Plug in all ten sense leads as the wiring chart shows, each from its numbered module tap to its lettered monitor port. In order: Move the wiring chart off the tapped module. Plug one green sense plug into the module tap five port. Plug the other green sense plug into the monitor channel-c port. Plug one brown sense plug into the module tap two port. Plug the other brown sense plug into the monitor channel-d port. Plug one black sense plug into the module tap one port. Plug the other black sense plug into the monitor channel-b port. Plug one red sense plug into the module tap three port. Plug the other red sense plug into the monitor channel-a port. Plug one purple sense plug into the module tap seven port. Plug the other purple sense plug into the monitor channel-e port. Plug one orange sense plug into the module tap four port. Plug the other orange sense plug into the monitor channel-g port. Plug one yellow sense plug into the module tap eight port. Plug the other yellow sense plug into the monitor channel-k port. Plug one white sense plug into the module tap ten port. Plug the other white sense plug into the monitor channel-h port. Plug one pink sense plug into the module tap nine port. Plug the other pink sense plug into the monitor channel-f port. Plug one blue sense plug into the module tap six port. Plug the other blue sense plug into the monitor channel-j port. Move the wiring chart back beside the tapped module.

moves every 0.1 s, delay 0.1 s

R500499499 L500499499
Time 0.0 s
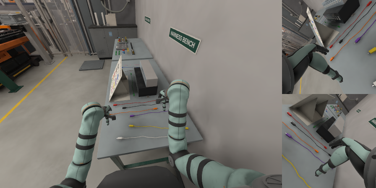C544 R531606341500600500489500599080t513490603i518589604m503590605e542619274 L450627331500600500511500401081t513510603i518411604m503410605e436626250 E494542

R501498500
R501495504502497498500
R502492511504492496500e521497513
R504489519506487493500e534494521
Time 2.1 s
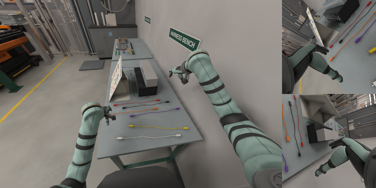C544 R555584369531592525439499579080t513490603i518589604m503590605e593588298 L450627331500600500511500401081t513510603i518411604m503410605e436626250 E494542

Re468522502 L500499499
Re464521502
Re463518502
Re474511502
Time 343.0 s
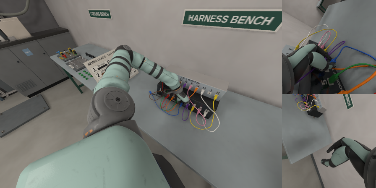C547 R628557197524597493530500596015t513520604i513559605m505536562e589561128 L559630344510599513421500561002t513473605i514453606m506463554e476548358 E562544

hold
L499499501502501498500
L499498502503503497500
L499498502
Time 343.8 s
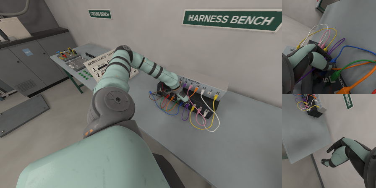C547 R628557197524597493530500595015t513520604i513559605m505536562e589561128 L560630346512598515422500563002t513473605i514453606m506463554e475549358 E562544

Lt500490497i501509497m500500501
Lt500489497i501511497
Lt500488496i501512496m500499499
Lt501484494i503516493
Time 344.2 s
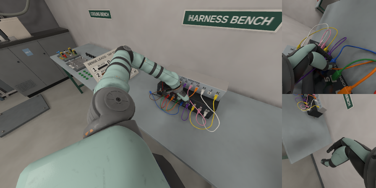C547 R628557197524597493530500595015t513520604i513559605m505536562e589561129 L560630346512598515422500563002t513472605i513453606m506463555e476549358 E562544

L500500503t502474489i505526487m500500499
L501500504t504466482i506533479
L502500504t503465482i503533479
L503499505
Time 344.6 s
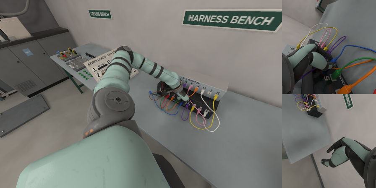C547 R628557197524597493530500595015t513520604i513559605m505536562e590561129 L561631347512598515422500563001t514471605i515454606m506463553e476550358 E562544

L503499506
L503499507
L503500507
L503500508
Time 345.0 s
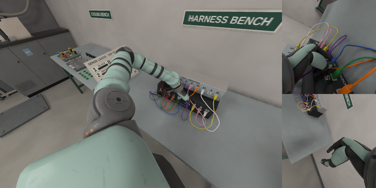C546 R629557197524597493530500595015t513520604i513559605m505536562e590561130 L561630349512598515423500563000t514471605i515454606m506463553e477551359 E562544

L503499508
L503498507
L502499505
L502500505
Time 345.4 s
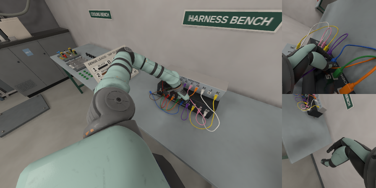C546 R629557197524597493530500595015t513520604i513559605m505536562e590561129 L562630349512598515423500563000t514471605i515453606m506463553e477551359 E562544

L502499505
hold
hold
L500499502t502470485i505531482
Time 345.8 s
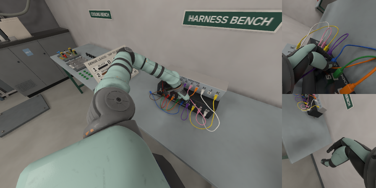C546 R629557197524597493530500595015t513520604i513559605m505536562e590561129 L562631349512598515422500563000t515471605i515453606m506463553e477551359 E562544

L499498499t500484493i502515492m500500503
L500498499500500500500t499502499i499496499m500501507
Lt499509500i499488500m500501508
Lt498510500i496487499m500500507
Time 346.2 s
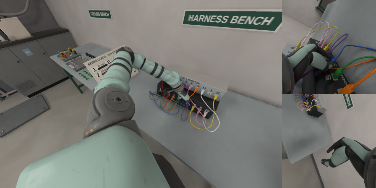C547 R628557197524597492530500596015t513520604i513559605m505536562e589561128 L562631348512598515422500563003t515472604i515451605m506464558e477550358 E562544

L499495498t498510500m499499506
L497483497t498507500i498497500
L496469496t499504500m500500502
L496455496t500499500i500501500m500500499
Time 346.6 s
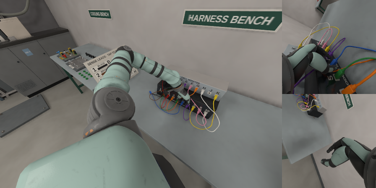C547 R628557197524597493530500596015t513520604i513559605m505536562e589561128 L561626347512598516422500563018t512482604i512440605m505463564e474546358 E562544

L496445498500499500500
L494445505500493500500t500497500m500500498
L490453514502487499500
L478472526505481497500t500499500
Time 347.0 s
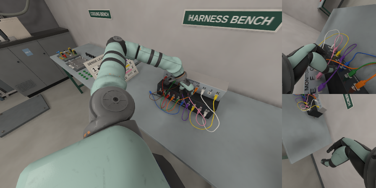C547 R628557197524597493530500595015t513520604i513559605m505536562e589561128 L559603349512598518418500557016t512481604i513441605m505463563e465536356 E562544

L466490535508477496500
L458500537510477496500
L455504538510478496500
L455508540508478498500
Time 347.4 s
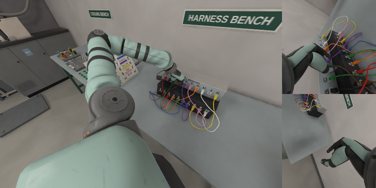C547 R628557197524597493530500596015t513520604i513559605m505536562e589561128 L544599364509594533404500526015t512480604i513441605m505463563e449530349 E562544

L457511542506478500500
L460514543504479500500
L462518543501478500500
L463526535496478500500
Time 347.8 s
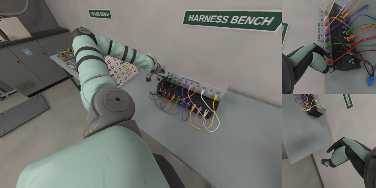C547 R628557197524597493530500596015t513520604i513559605m505536562e590561129 L525605383498591541400501493015t512480604i513441605m505463563e443528346 E562544

L465534524492480499500
L475542505488485497500
L486545488486490496500
L493536488490495497500
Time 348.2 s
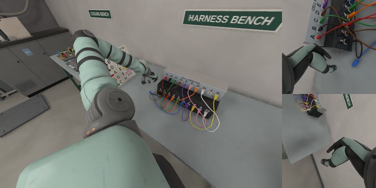C547 R628557197524597493530500596015t513520604i513559605m505536562e590561128 L512622390492596525406500467015t512480604i513441605m505463563e445532348 E562544

L497525495
L499514498
L499505498
L499500499500500500500
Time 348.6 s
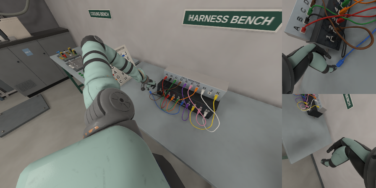C547 R628557197524597492530500596015t513520604i513559605m505536562e589561128 L511633387493598519406500465015t512480604i513441605m505463563e447535350 E562544

hold
L500498499
hold
L500499499500499500500
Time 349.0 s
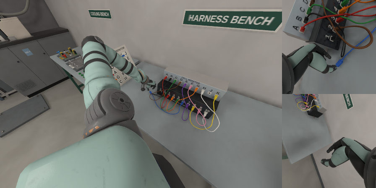C547 R628557197524597492530500595015t513520604i513559605m505536562e590561128 L511633387493598519406500465015t512480604i513441605m505463563e448535350 E562544

L500504499500496500500
L500508498500492500500
L499511498500491500500
L500512499501492500500
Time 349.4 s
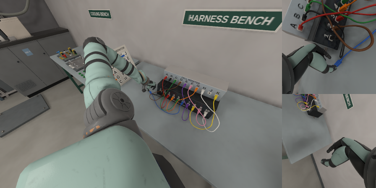C547 R628557197524597493530500595015t513520604i513559605m505536562e590561128 L511636387491598518410500457015t512480604i513441605m505463563e449538352 E562544

L500511499501495500500
L499509499
L499505499
L499502499
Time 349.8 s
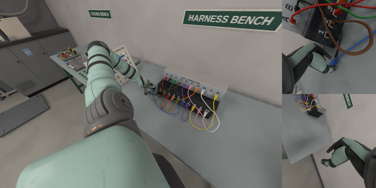C547 R628557197524597493530500596015t513520604i513559605m505536562e589561128 L511641387490598518412500452015t512480604i513441605m505463563e450541353 E562544

hold
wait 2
Lt500496500i500504500
hold
Lt500496500
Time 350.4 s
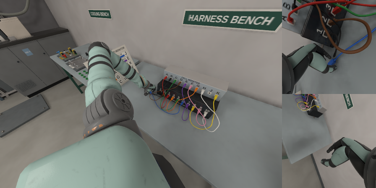C547 R628557197524597492530500595015t513520604i513559605m505536562e589561128 L511642387490598518412500452013t513479604i513443605m505463562e451542353 E562544

Lt500496500i500504500
Li500504500
Lt500497500i500504500
Lt500496500i500504500
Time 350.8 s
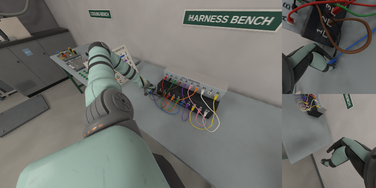C547 R628557197524597492530500595015t513520604i513559605m505536562e589561128 L511642387490598518412500452006t513474604i513447605m505463562e451542353 E562544

L498498499t500496500i501504500
L491496495t500496500i501504500
L485493491t500499499i500502499
L484488491t501495498i501506498m500500498
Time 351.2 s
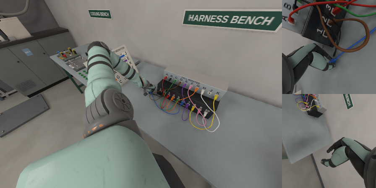C547 R628557197524597492530500596015t513520604i513559605m505536562e589561128 L509641385490598518412500452003t513472605i513450606m505463562e448539351 E562544

L486484492t501493497i501507497m500500497
L488482493
L490484495t500493498i501507498m500500497
L494490497m500500497
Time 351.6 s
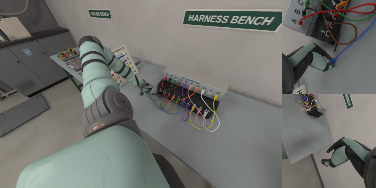C547 R628557197524597492530500595015t513520604i513559605m505536562e590561128 L503634382490598518412500452002t513471604i514451605m505463560e444532348 E562544

hold
Lm500500497
hold
L498499497t501492498i501508497m500500498
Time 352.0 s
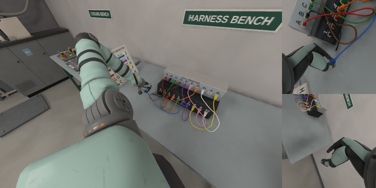C547 R628557197524597492530500595015t513520604i513559605m505536562e590561128 L502633382490598518412500452002t513471604i514451605m505463556e444532348 E562544

L489499487498501499500t501488497i502511496m500500498
L478500475497502498500t501488496i502512495m500500498
L472501461496504498500t501487496
L473501450495508498500m500499498
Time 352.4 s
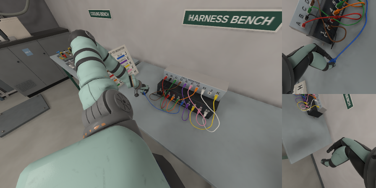C547 R628557197524597492530500596015t513520604i513559605m505536562e589561128 L495633371493599515411500455001t513471604i514451605m505463554e440527344 E562544

L491501444495514498500
L514500442496519499500i502512496
L532500446498522500500
L542499452499523500500
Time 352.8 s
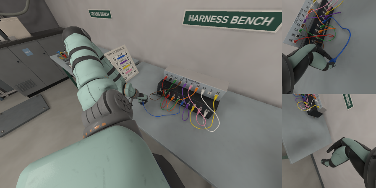C547 R629557197524597493530500595015t513520604i513559605m505536562e590561129 L502634344498599511401500484001t513470604i514451605m505462553e440527345 E562544

L548494456500522500500
L550487460501521500500
L551479466501519499500
L552472472501516499500e527512514
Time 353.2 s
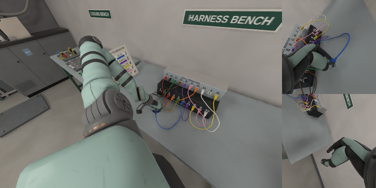C547 R628557197524597492530500595015t513520604i513559605m505536562e590561128 L521629330501599513401500511001t513470604i514451605m505462552e448537351 E562544

L552467477502514499500
L551465480503513499500
L551464482502513499500
L551464485502512499500
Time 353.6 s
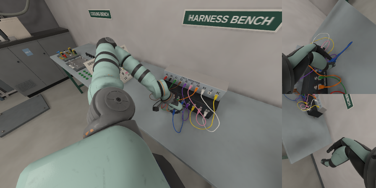C547 R628557197524597492530500595015t513520604i513559605m505536562e589561128 L545614321505599516405499532001t513470604i514451605m505462552e464539356 E562544

L553467492502511498500
L555473503501511498500
L554481518500510499500
L551489531500507500500
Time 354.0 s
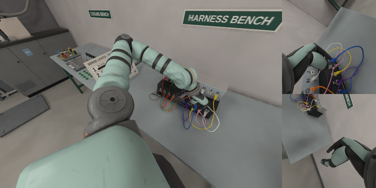C547 R628557197524597492530500595015t513520604i513559605m505536562e589561129 L573602324509598517413499549001t513470604i514451605m505462552e483538357 E562544

L545495536500505499500
L538499535499504499500
L526503527500502499500
L515508519500501499500
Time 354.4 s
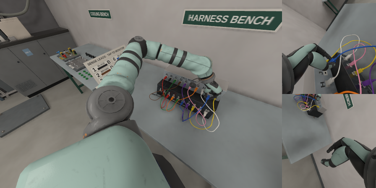C547 R628557197524597492530500595015t513520604i513559605m505536562e589561128 L587602336509598515416500554001t513470604i514451605m505462552e494542355 E562544

L508510513
L505510509
L502506506
L500502503
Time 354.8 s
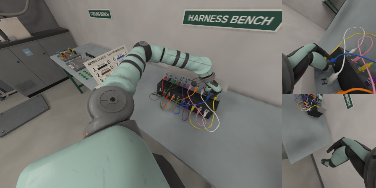C547 R628557197524597493530500595015t513520604i513559605m505536562e589561128 L590607341510598515416500554001t513470604i514451605m505462552e497546355 E562544

Lt502488496
L499499500501500500500
hold
hold
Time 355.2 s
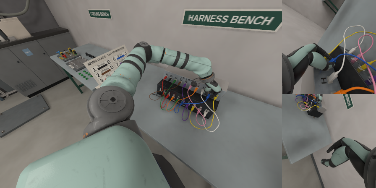C547 R628557197524597493530500595015t513520604i513559605m505536562e589561128 L591607341510598516416500554001t513470604i514451605m505462552e497546355 E562544

hold
L498499499
hold
L498499500
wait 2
L499498501499499501500
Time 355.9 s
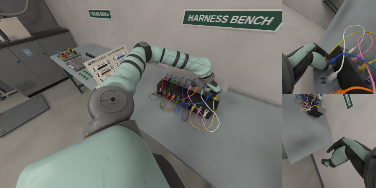C547 R628557197524597493530500595015t513520604i513559605m505536562e589561128 L590607341510598516416500554001t513470604i514451605m505462552e497546355 E562544

L499497503
L500497503
L500499503499500500500
L501499503
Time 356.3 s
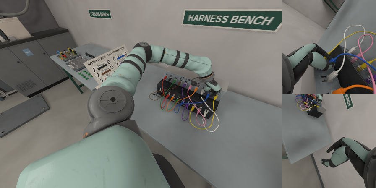C547 R628557197524597493530500595015t513520604i513559605m505536562e589561128 L591607342509599515415500553001t513470604i514451605m505462552e497546355 E562544

L502499505
hold
hold
hold
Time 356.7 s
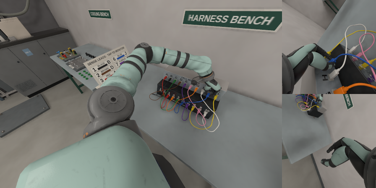C547 R628557197524597493530500595015t513520604i513559605m505536562e589561128 L591607343509599514416500554001t513470604i514451605m505462552e498547355 E562544

hold
L501499503t503480492i503521491m500500501
L502499504t505471485i506529483
L502499505i506529483
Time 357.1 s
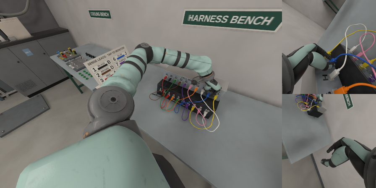C547 R628557197524597493530500595015t513520604i513559605m505536562e589561129 L592607344509599514416500554001t514470604i514451605m505462553e499547355 E562544

L502499507t504470484i506530482
L502500508m500500499e502499499
L501500508
L501500508
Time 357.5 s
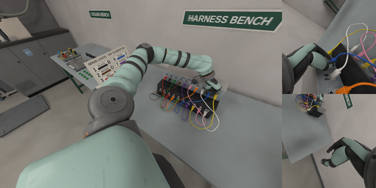C546 R628557197524597493530500595015t513520604i513559605m505536562e590561130 L593607346509599514416500554000t515469604i514451605m505462553e500547356 E562544

L501501509
hold
L500499507
L500499506
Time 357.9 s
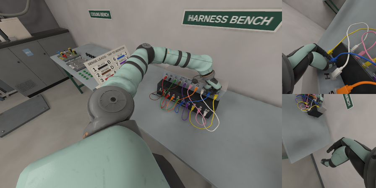C546 R628557197524597493530500595015t513520604i513559605m505536562e589561129 L593607346509599514416500554000t515469604i514451605m505462552e500547355 E562544

L501500506
hold
hold
hold
L499499502t500484494i502516493
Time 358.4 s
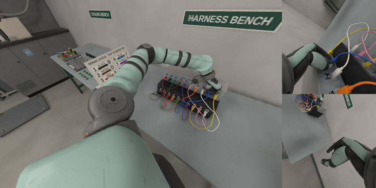C546 R628557197524597493530500595015t513520604i513559605m505536562e590561130 L594607346509599514416500554000t516470604i514452605m505462552e501548355 E562544

L498498499500500500500t500499500i500500501
L499498499t501501500i501499500
Lt501501500i500498500
Lt500501499i500498499
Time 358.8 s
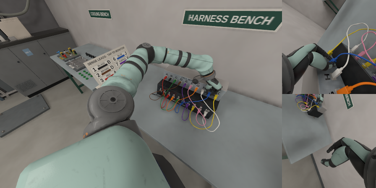C547 R628557197523597492530500596015t513520604i513559605m505536562e589561128 L593607345509599514416500554004t515472605i514450606m505462552e500547354 E562544

L498496499t500502499i500498499
L496486497t499508500i500492500m500501504
L491476495t498508500m500501503
L478471492501498499500t498506501i499495501m500502506
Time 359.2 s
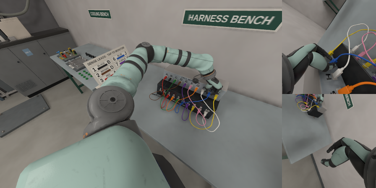C547 R628557197524597493530500595015t513520604i513559605m505536562e589561128 L592603344509599514416500554010t515476604i514445605m505463554e498544355 E562544

L464471489502496499500m500501506
L454476487502495499500i499500500m500500505
L449481486503495499500m500500502
L450485487503495499500m500500502
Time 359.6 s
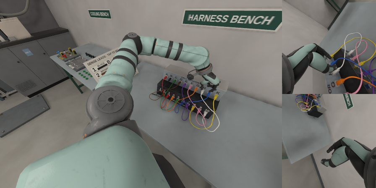C547 R628557197524597493530500596015t513520604i513559605m505536562e589561128 L573591338510598519412500548015t513481605i513442606m505464560e479534356 E562544

L455487488502495499500t499499500m500500502
L466490491501497500500
L478493494501498500500m500499501
L488495497
